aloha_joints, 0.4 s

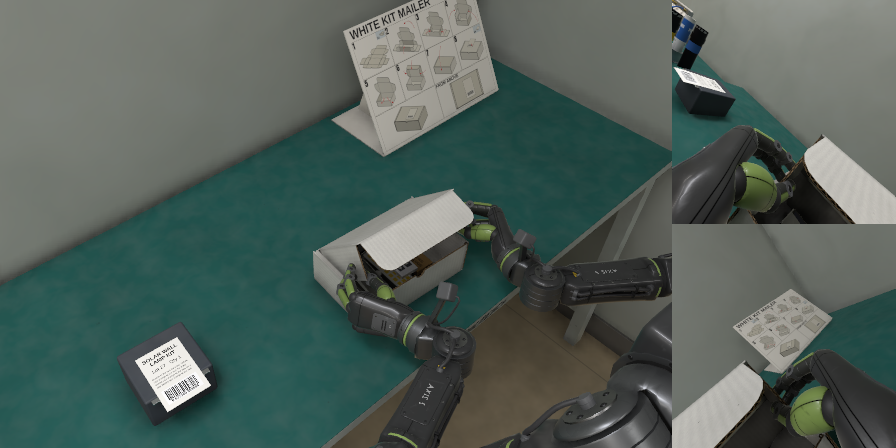R joints 23 27 -61 103 -51 -71 162, 544 -111 116, 88 41 -24, 46 -88 16, 2, tips 17 41 123, 25 59 127, 6 56 126, -10 42 56, -22 41 51. L joints 32 32 -73 104 -45 -77 169, 542 113 115, 87 -43 -23, -46 -88 -13, 3, tips 14 -40 124, 26 -60 127, 5 -56 125, -10 -43 56, -22 -42 51. Torso joints 429. Base. Camera -11 595 989, 55 -43 -71, -61 -79 0
[0.559, 0.552, -1.270, 1.814, -0.787, -1.347, 2.955, 0.04, 0.014, -0.040, 0.124, 0.026, -0.060, 0.127, 0.005, -0.056, 0.125, -0.010, -0.043, 0.056, -0.022, -0.042, 0.051, 0.402, 0.479, -1.056, 1.801, -0.886, -1.232, 2.823, 0.02, 0.017, 0.041, 0.123, 0.025, 0.059, 0.127, 0.006, 0.056, 0.126, -0.010, 0.042, 0.056, -0.022, 0.041, 0.051, 0.429, 0.000, 0.000, 0.000]

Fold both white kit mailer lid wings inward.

[0.564, 0.554, -1.275, 1.818, -0.771, -1.328, 2.942, 0.00, 0.017, -0.057, 0.118, 0.020, -0.038, 0.118, 0.005, -0.047, 0.121, -0.010, -0.043, 0.056, -0.021, -0.041, 0.051, 0.405, 0.481, -1.063, 1.802, -0.864, -1.214, 2.809, 0.12, 0.017, 0.035, 0.124, 0.026, 0.065, 0.126, 0.005, 0.062, 0.126, -0.010, 0.042, 0.056, -0.021, 0.041, 0.051, 0.429, 0.000, 0.000, 0.000]
